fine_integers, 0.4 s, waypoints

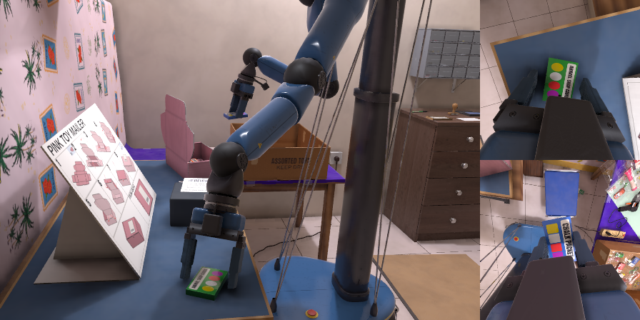R 348 -225 154, 26 0 -97, 33 -94 9, 49. L 499 706 26, 19 43 -88, 92 -39 0, 83. Base. Camera 534 1363 467, -12 -94 -30, -99 12 3
34761,-22471,15447,30223,5395,3943,4890,49855,70551,2617,-23472,-15478,-5894,8279,0,0,0

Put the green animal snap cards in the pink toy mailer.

34823,-22400,15462,30217,5396,3929,3994,49807,70510,2386,-23486,-15497,-5864,4251,5,-8,-1
